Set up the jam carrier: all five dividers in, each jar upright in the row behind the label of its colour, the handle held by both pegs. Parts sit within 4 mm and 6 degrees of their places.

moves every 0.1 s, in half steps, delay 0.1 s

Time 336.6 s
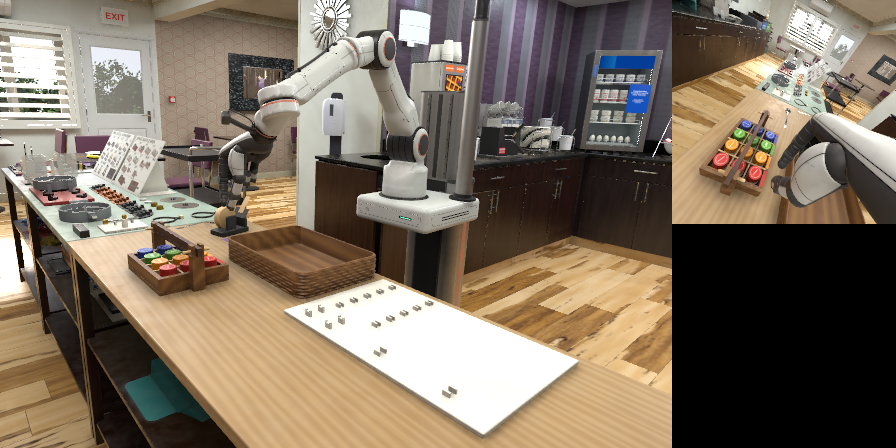C515 R434565533482598493444495583004t521548677i522585678m509562606r486557594l470555585e526466589

hold
hold
hold
hold
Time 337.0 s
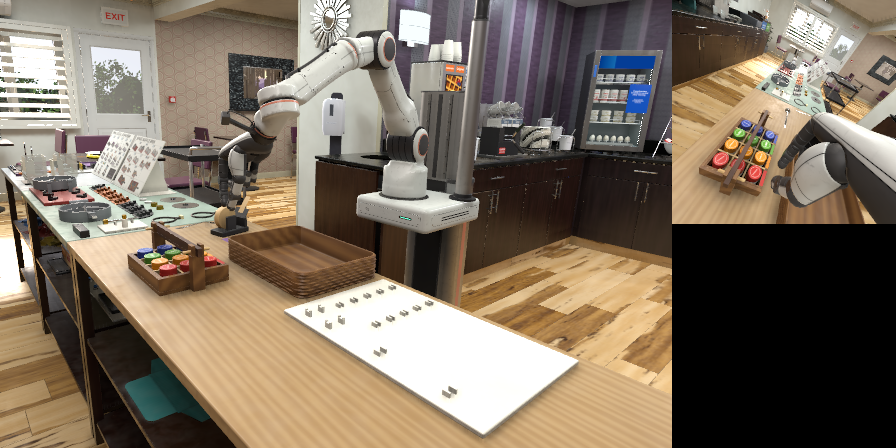C515 R434565533482598494444495583004t521548677i522585678m509562606r486557594l470555585e526467589

hold
hold
hold
hold
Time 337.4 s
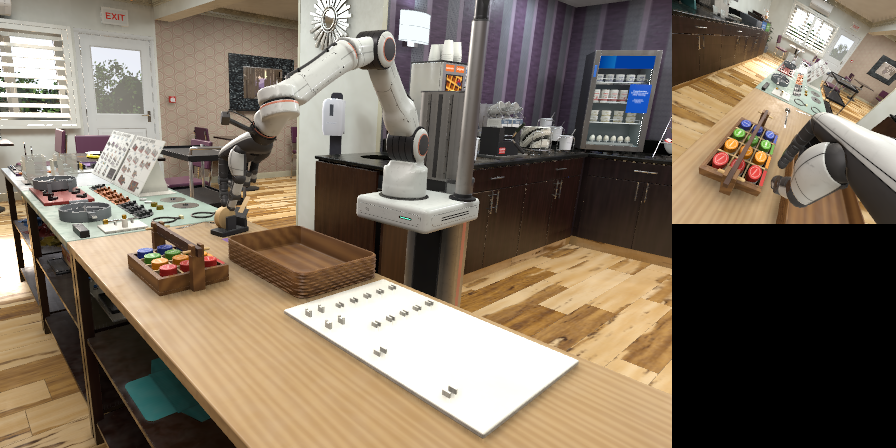C515 R434565533482598494444495583004t521548677i522585678m509562606r486557594l470555585e526467589

done
